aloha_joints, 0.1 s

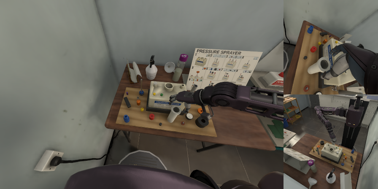R joints 108 69 -123 133 77 -38 10, 383 -143 180, 0 0 -100, 54 84 0, 67, tips 12 -1 105, 20 79 105, 5 79 105, -8 34 55, -18 33 50. Torso joints 644. Base. Camera 123 7 606, 59 8 -80, 12 -99 0
[1.887, 1.196, -2.138, 2.325, 1.352, -0.656, 0.181, 0.84, 0.012, -0.001, 0.105, 0.020, 0.079, 0.105, 0.005, 0.079, 0.105, -0.008, 0.034, 0.055, -0.018, 0.033, 0.050, 0.644, 0.000, 0.000, 0.000]

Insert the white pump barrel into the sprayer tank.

[1.805, 1.177, -2.153, 2.302, 1.246, -0.605, 0.223, 0.83, 0.012, -0.001, 0.104, 0.020, 0.079, 0.105, 0.005, 0.079, 0.105, -0.008, 0.034, 0.055, -0.018, 0.033, 0.050, 0.644, 0.000, 0.000, 0.000]
